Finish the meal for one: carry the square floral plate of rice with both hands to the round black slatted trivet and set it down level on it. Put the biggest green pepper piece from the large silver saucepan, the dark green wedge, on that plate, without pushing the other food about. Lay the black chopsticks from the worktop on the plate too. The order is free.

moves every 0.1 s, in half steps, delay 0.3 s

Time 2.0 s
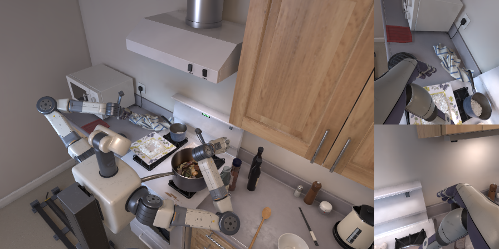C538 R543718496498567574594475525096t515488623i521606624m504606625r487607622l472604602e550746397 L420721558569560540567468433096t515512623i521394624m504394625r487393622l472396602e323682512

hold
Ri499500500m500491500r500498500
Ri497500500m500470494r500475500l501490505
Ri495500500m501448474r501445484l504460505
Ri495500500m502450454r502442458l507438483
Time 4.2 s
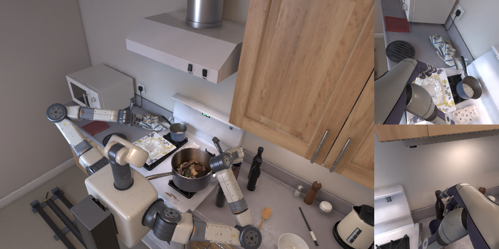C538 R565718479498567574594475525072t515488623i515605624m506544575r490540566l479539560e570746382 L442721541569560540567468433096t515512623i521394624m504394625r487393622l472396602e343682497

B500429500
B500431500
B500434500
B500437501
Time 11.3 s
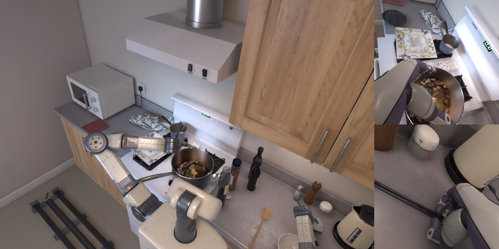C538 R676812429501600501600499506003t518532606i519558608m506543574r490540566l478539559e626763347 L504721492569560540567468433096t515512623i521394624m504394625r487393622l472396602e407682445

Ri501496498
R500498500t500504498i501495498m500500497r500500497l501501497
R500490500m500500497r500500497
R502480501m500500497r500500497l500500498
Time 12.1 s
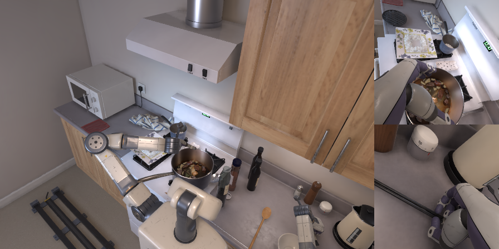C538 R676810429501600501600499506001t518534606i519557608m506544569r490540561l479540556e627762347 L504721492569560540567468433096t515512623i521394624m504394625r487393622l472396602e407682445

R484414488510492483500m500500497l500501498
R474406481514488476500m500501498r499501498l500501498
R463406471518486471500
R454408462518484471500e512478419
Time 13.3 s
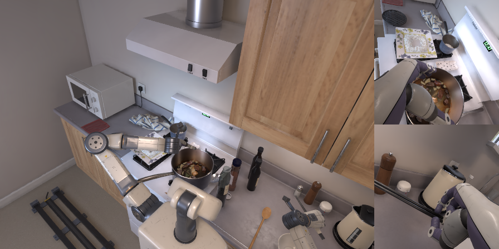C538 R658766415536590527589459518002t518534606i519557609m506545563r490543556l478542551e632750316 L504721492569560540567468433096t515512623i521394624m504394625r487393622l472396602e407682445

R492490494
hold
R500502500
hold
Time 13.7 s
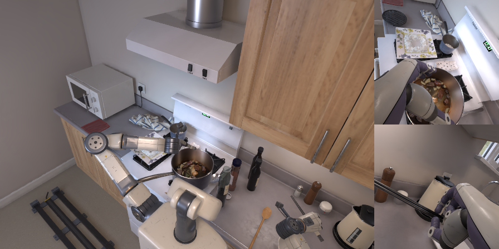C538 R650758408542584534584450520002t518534606i519557609m506545563r490543556l478542551e632747308 L504721492569560540567468433096t515512623i521394624m504394625r487393622l472396602e407682445

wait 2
R499496502 L500498500
R499488502e502484501 L500488500e500488500
R500474500e502470501 L500474500e500474500
R501462498e501456498 L500460500e500460500
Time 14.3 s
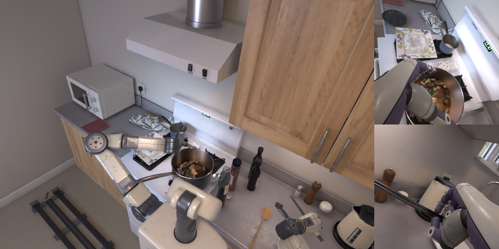C538 R650758408542584534584450520002t518534606i519557609m506545563r490543556l478542551e631747307 L504721492569560540567468433096t515512623i521394624m504394625r487393622l472396602e407682445

R501452498e500454500 L500452500e501454498
R500444500t500503499i501493496e501452503 L500444500e499450497
R500444500e501452503 L500444500e499450497
R499448502e501452503 L500450500e500452500
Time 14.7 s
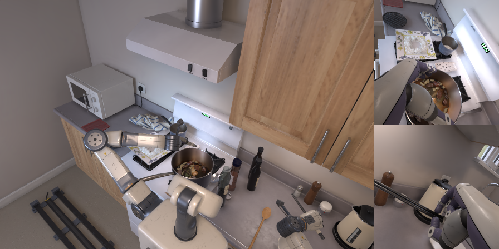C538 R650752408542584534584450520002t518534606i519557609m506545563r490543556l478542551e632742307 L504715492569560540567468433096t515512623i521394624m504394625r487393622l472396602e407678445

R500454500e500452500 L500454500e500454500
R500458500e500454500 L500458500e499456502
R500456500e500456500 L500456500e500456500
R500454500e499456502 L500456500e500456500
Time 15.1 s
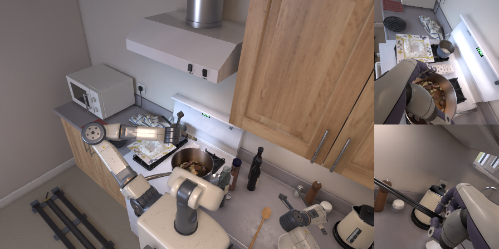C538 R650742408542584534584450520003t518533607i519556608m506545563r490543556l478542551e632733308 L504705492569560541567468433096t515512623i521394624m504394625r487393622l472396602e407668445

R500456500e500456500 L500458500e500456500
R500458500e500456500 L500458500e500456500
R500460500e500458500 L500458500e500456500
R500456500e500456500 L500456500e500456500
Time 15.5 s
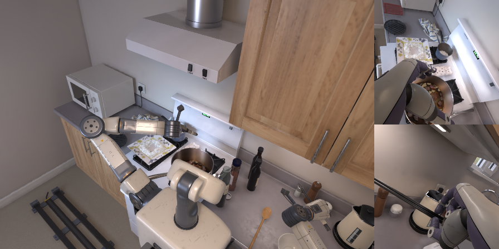C538 R650733408542584534584450520003t518533607i519556608m506545563r490543556l478542551e632724308 L504696492569560540567468433096t515512623i521394624m504394625r487393622l472396602e407660445

R500454500e500456500 L500454500e500456500
R500456500e500456500 L500456500e500456500
R500460500e500456500 L500460500e499458502
R500468500e498458499 L500468500e500460504
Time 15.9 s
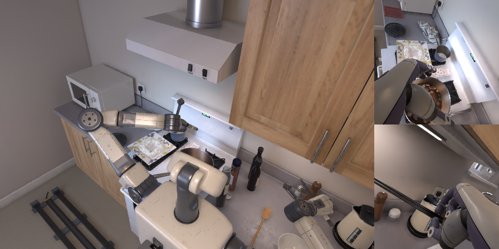C538 R650725408542584534584450520003t518533607i519556608m506545563r490543556l478542551e632715308 L504688492569560540567468433096t515512623i521394624m504394625r487393622l472396602e407651445

R500478500e499468497 L500478500e500470504
hold
R500498500 L500498500
hold
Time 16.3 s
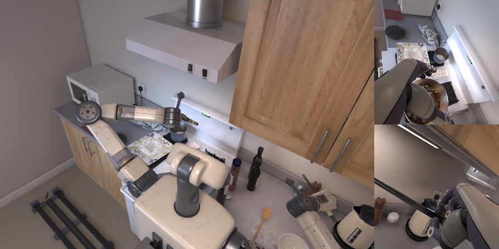C538 R650717408542584534584450520003t518533607i519556608m506545563r490543556l478542551e632707308 L504681492569560540567468433096t515512623i521394624m504394625r487393622l472396602e407643445

hold
hold
B500501500
B500504500
B500509500
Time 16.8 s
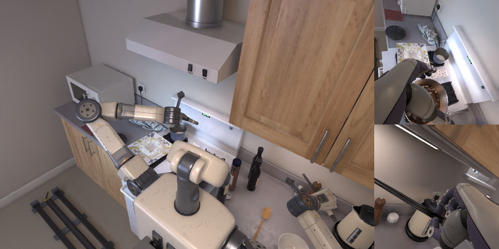C538 R650717408542584534584450520003t518533607i519556608m506545563r490543556l478542551e632705307 L504680492569560540567468433096t515512623i521394624m504394625r487393622l472396602e407641445

B500516500
B500522500
B501527500
B501533499
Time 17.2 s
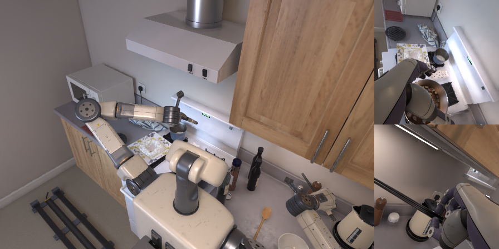C538 R648717409542584535584450520003t518533607i519556608m506545563r490543556l478542551e630705308 L503680493569560541567469433096t515512623i521394624m504394625r487393622l472396602e406641446

B500538499
B500542499
B500547500
Rt499504497 B500552500
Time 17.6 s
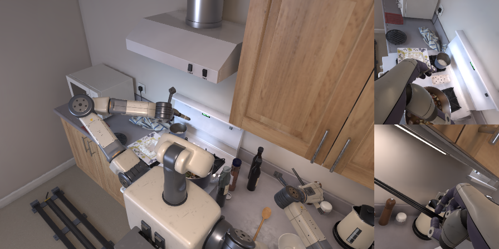C538 R639717417542584534584450520003t518533607i519556608m506545563r490543556l478542551e622705315 L493680501569560540567469433096t515512623i521394624m504394625r487393622l472396602e397641454

B500556499
B500559499
B500564499
B500566499
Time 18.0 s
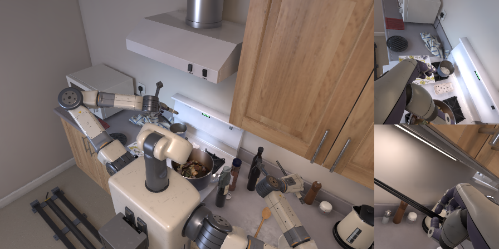C538 R622717429542584534584450520003t518533607i519556608m506545563r490543556l478542551e606705327 L477680514569560540567469433096t515512623i521394624m504394625r487393622l472396602e382641466

B500569499
B500571500
B500573500
B500574499
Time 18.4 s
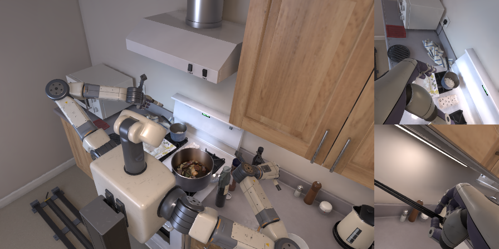C538 R601717446542584534584450519002t518533607i519556608m506545563r490543556l478542551e585705343 L456680531569560540567468432096t515512623i521394624m504394625r487393622l472396602e361641483

B500575499
B500576499
B500575499
B500576499
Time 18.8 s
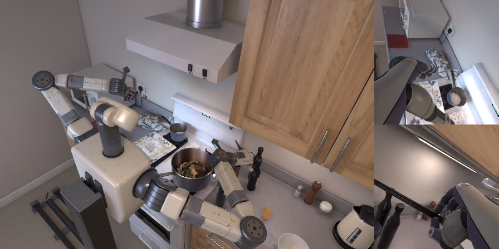C538 R576717465542584534584450519002t518533607i519556608m506545563r490543556l478542551e561705362 L431680550569560540566468432096t515512623i521394624m504394625r487393622l472396602e337641502

B499575499
B499574499
B500571499
B500569499
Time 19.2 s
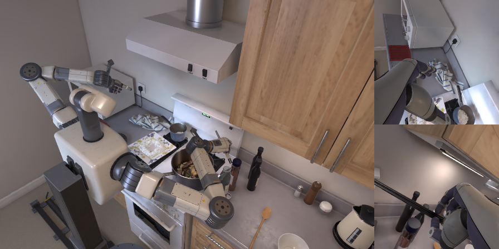C538 R551717485542584534584450519002t518533607i519556608m506545563r490543556l478542551e535705382 L406680570569560540566468432096t515512623i521394624m504394625r487393622l472396602e312641522

B500566499
B499564499
B499559500
B500556500
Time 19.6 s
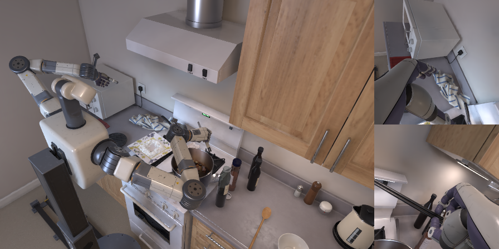C538 R527717503543584534584450519002t518533607i519556608m506545563r490543556l478542551e511705400 L383680589570560539566468432096t515512623i521394624m504394625r487393622l472396602e288641541

B500553499
B499548499
B499544499
B500538500
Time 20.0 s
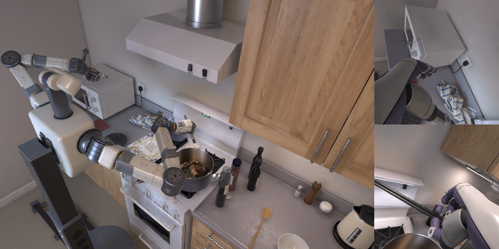C538 R508717518543584534584449519002t518533607i519556608m506545563r490543556l478542551e491705416 L363680604570560539566468432096t515512623i521394624m504394625r487393622l472396602e268641557

B500533500
B499528500
B500522499
B500516500
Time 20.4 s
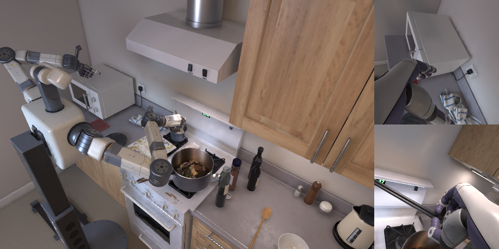C538 R494717529543584534584449519002t518533607i519556608m506545563r490543556l478542551e476705428 L349680616570560539566468432096t515512623i521394624m504394625r487393622l472396602e253641569

B500511500
hold
hold
hold
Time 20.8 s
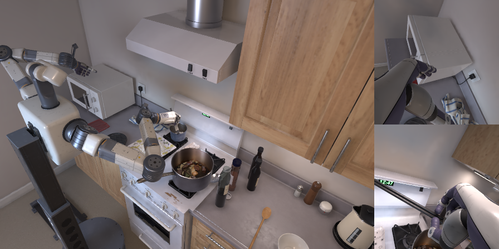C538 R487717535543584534584450519002t518533607i519556608m506545563r490543556l478542551e468705434 L342680621570560539566468432096t515512623i521394624m504394625r487393622l472396602e246641575

hold
hold
hold
R488512506497498501500
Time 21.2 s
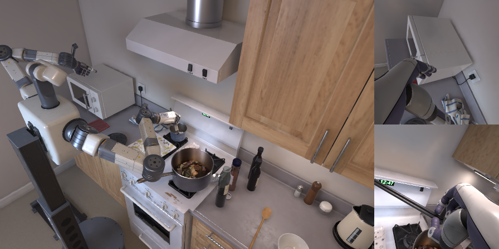C538 R487717535543584534584450518002t518533607i519556608m506545563r490543556l478542551e467705434 L343680621570560539566468432096t515512623i521394624m504394625r487393622l472396602e245641576

R479530508494494504500
R462556511489488508500
R451572514486484511500
R439586517482482514500
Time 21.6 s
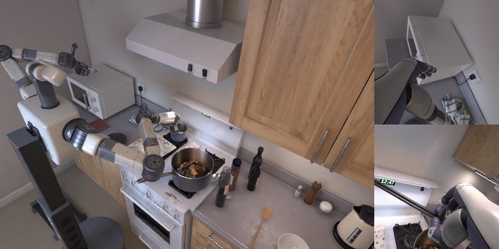C538 R486718535542584533584450520002t518533607i519556608m506545563r490543556l478542551e467705435 L342680621570560539566468432096t515512623i521394624m504394625r487393622l472396602e245641576

R432594521481480516500
R430598522481480516500e495532524
R432598523481480516500
R432598521481480516500
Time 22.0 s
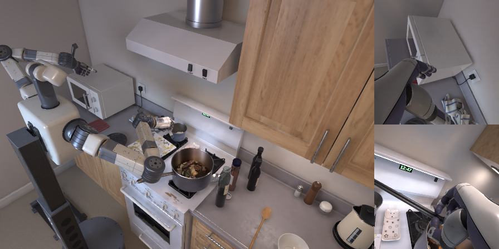C538 R475733538532590529585459533002t518533607i519556608m506545563r490543556l478542551e466710437 L343680621570560539566468432096t515512623i521394624m504394625r487393622l472396602e245641576

R431600520481478517500
R431600520481478516500
R432596523481480516500
R432596521481480516500e485540537
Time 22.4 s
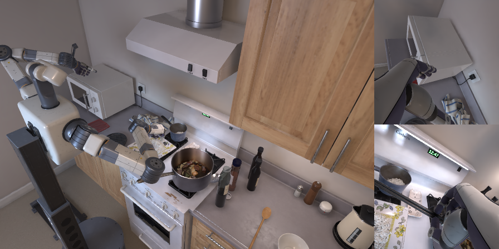C538 R462752542520596520583473549002t518533607i519556608m506545563r490543556l478542551e465717442 L342680621570560539566468432096t515512623i521394624m504394625r487393622l472396602e245641576

R434592522482480514500e485536537
R446586516486484511500e483534532
R456580514489488508500e481534526
R466574510493492505500e482530520
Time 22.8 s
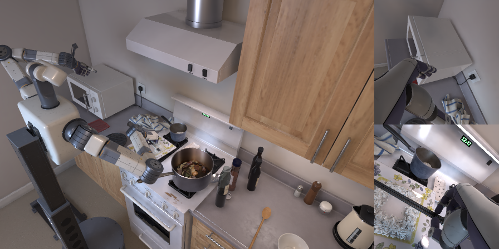C538 R448771545507599510577488562002t518533607i519556608m506545563r490543556l478542551e462726448 L342680621570560539566468432096t515512623i521394624m504394625r487393622l472396602e245641576

R472568509496494505500
R477558507496496503500
R484544506
R492532503499500502500
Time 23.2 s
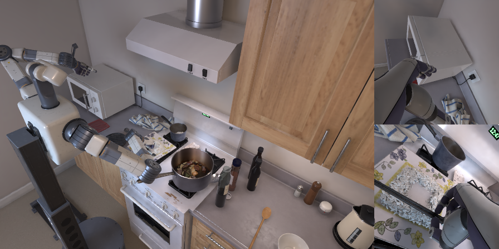C538 R439786548502600503573497569002t518533607i519556608m506545563r490543556l478542551e458732454 L342680621570560539566468432096t515512623i521394624m504394625r487393622l472396602e245641576

R497522501
R501512498
Rt500506497i501494497
hold
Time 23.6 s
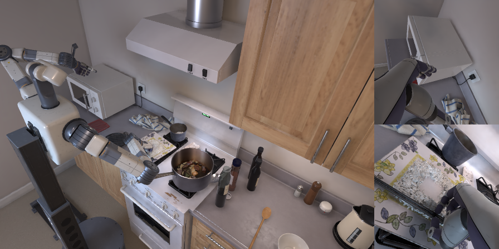C538 R436795548500600502572499570003t518533607i519556608m506545563r490543556l478542551e455736455 L342680621570560539566468432096t515512623i521394624m504394625r487393622l472396602e245641576

hold
hold
hold
hold
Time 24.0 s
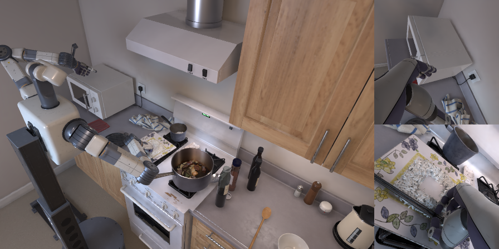C538 R436796548500600502572499570003t518533607i518556608m506545563r490543556l478542551e455737455 L342680621570560539566468432096t515512623i521394624m504394625r487393622l472396602e245641576

R500498500
R500490500t500502498i500498498m500499502r500499501l500500501
R500476500t499494500i499508499m500498506r500498504
R502458501t498487500i498516499m500500508r500497508l501497505
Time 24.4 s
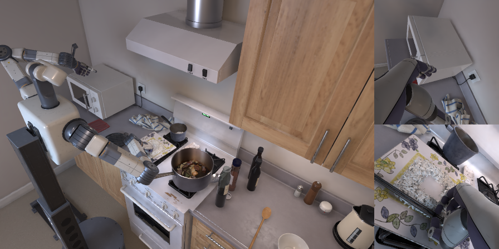C538 R436796548500600502572499570003t518533607i518556608m506545563r490543556l478542551e455737455 L342680621570560539566468432096t515512623i521394624m504394625r487393622l472396602e245641576

R508436497500498500500t499488501i498516500m500499507r500499505l501498507
R514418493500496500500t500491501i499511500m500500506r500500503e528460493
R522402486t500496500r500500502l500500503e533448487
R528392482500494500500t500498499r500500502
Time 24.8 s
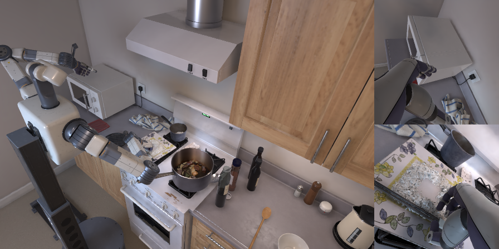C538 R437790548500600502572499570016t516524607i517568608m506544570r490540562l478540555e456736455 L342680621570560539566468432096t515512623i521394624m504394625r487393622l472396602e245641576

R537392478500492500500r500500502
R548400470498492499500r500500502
R565416460498490499500
R580436449500486500500
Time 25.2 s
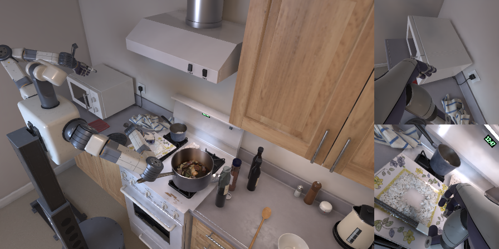C538 R441771546500600502569498572025t516519607i517575608m506544574r490541564l478539559e461727453 L342680621570560539566468432096t515512623i521394624m504394625r487393622l472396602e245641576

R592464442499486502500
R598482438499486502500
R601496437500484500500
R601500437500484500500
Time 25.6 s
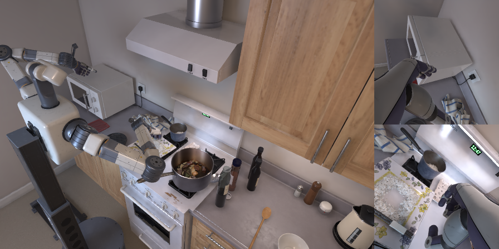C538 R454756538501600501563498577025t516519606i517575608m506544574r490540566l478539559e466714441 L342680621570560539566468432096t515512623i521394624m504394625r487393622l472396602e245641576

R601500437500484500500
R600500439500486500500
R600500439500486500500
R597504440500486500500
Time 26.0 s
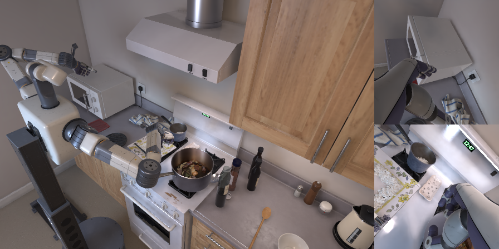C538 R473755525500600501555499583025t516519606i517575608m506544574r490540566l478539559e464701423 L342680621570560539566468432096t515512623i521394624m504394625r487393622l472396602e245641576

R592516442500486500500
R582530448501486498500
R565550460499490497500
R547564471498492499500
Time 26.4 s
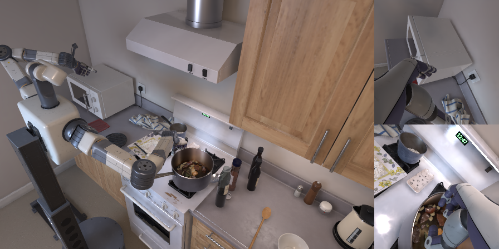C538 R493755514500600501547499588025t516519606i517575608m506544574r490540566l478539559e460692414 L342680621570560539566468432096t515512623i521394624m504394625r487393622l472396602e245641576

R526574483
R515574492
R505574498
R501576498e507526519
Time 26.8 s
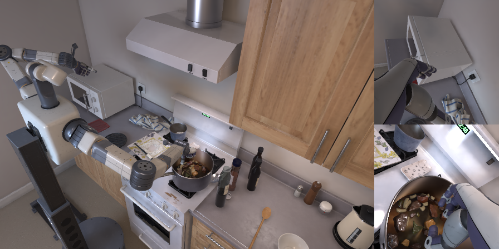C538 R505765507500600500541500591025t516519606i517575608m506544574r490540566l478539559e460693414 L342680621570560539566468432096t515512623i521394624m504394625r487393622l472396602e245641576

R498574499e507524519
R500572500
R500560500
R500546500
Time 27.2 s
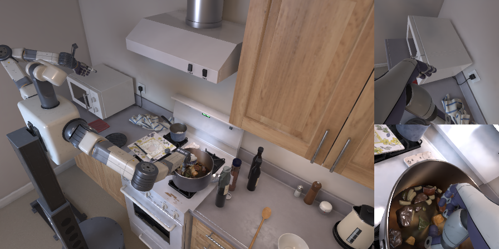C538 R506780506500600500541500591025t516519606i517575608m506544574r490540566l478539559e461698417 L342680621570560539566468432096t515512623i521394624m504394625r487393622l472396602e245641576

R500526500
hold
hold
hold
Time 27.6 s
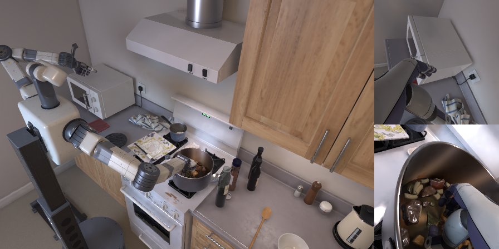C538 R506790506500600500541500591025t516519606i517575608m506544574r490540566l478539559e462703420 L343680621570560539566468432096t515512623i521394624m504394625r487393622l472396602e245641576

R506502496500496500500
R510506494500492500500
R510516494
R506522496500496500500
R504524497
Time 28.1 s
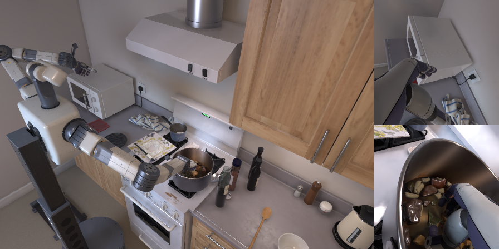C538 R506791506500600500540500592025t516519606i517575608m506544574r490540566l478539559e462704421 L342680621570560539566468432096t515512623i521394624m504394625r487393622l472396602e245641576

R501522498
R500520500
R500516500
R500514500
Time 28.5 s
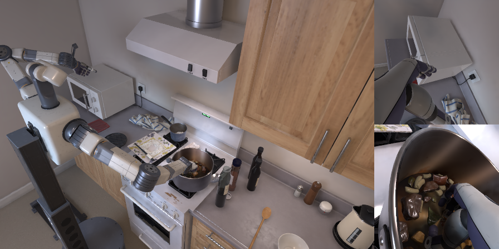C538 R508795505500600500537500593025t516519606i517575608m506544574r490540566l478539559e462706422 L342680621570560539566468432096t515512623i521394624m504394625r487393622l472396602e245641576

R500512500
hold
R500504500
hold
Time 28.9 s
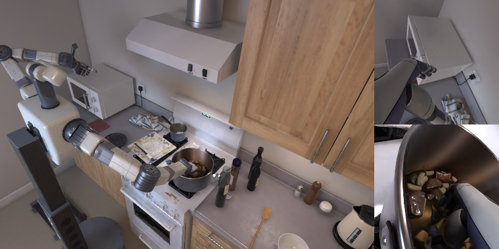C538 R507798505500600500537500593025t516519606i517575608m506544574r490540566l478539559e462708423 L342680621570560539566468432096t515512623i521394624m504394625r487393622l472396602e245641576

hold
Rt500504500i500496500
hold
Ri500495500
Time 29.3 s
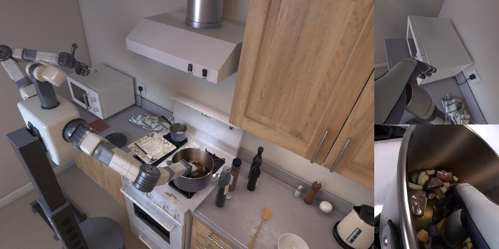C538 R507799505500600500537500593025t516519606i517575607m506544574r490540566l478539559e462709423 L342680621570560539566468432096t515512623i521394624m504394625r487393622l472396602e245641576

Rt500502500i500496501
Ri500496501
Ri500498500
Rt500502499i500498499m500500499r500500499
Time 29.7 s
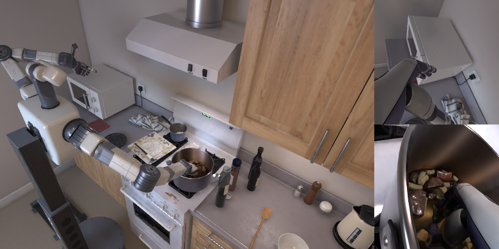C538 R507799505500600500537500593020t516522606i517571607m506544574r490540566l478539559e462709423 L342680621570560539566468432096t515512623i521394624m504394625r487393622l472396602e245641576

Rt501503499i501497499m500500497r500500497l501500498
hold
R500496500m500500497r500500497l501500497
R499490502m500500497r500500497
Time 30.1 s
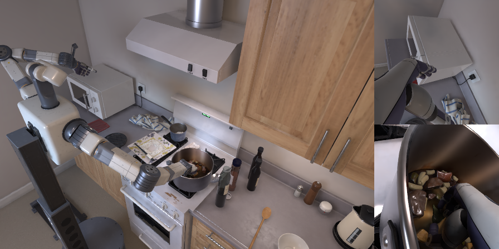C538 R507799505500600500537500593018t516523606i517569607m506544574r490540566l478539559e462709423 L342680621570560539566468432096t515512623i521394624m504394625r487393622l472396602e245641576

R499484502i500496499m500500497l500500498
R499480502
R499474502m500500497r500501498l500501498
R499466502
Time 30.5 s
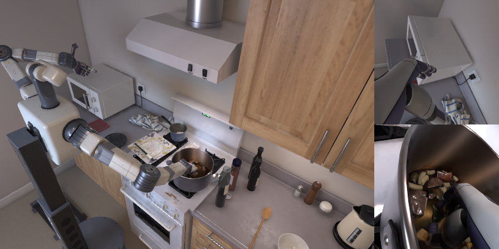C538 R507798505500600500537500593018t517524606i518569607m506544570r490540562l479539556e462708423 L342680621570560539566468432096t515512623i521394624m504394625r487393622l472396602e245641576

R502462501
R500464500
R500478500
R499490502
